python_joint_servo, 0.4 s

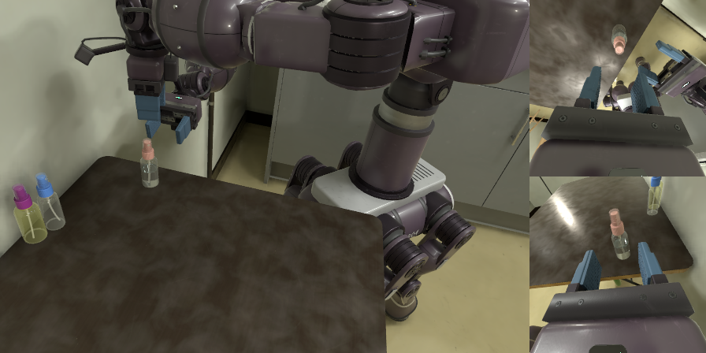R joints 30 47 -35 105 -114 6 -22, 640 -146 831, 69 70 -15, 71 -70 -1, 56. L joints 101 24 -78 71 87 -84 -142, 687 -81 934, 1 0 -100, -50 -87 0, 46. Torso joints 179. Camera 891 547 1294, -48 -62 -62, -84 54 11
right.servo_j([0.521, 0.815, -0.606, 1.830, -1.984, 0.105, -0.379])
right.gripper.move(0.056)
left.servo_j([1.759, 0.413, -1.353, 1.232, 1.512, -1.463, -2.476])
left.gripper.move(0.046)
torso.move(0.179)

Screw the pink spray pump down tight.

finish()
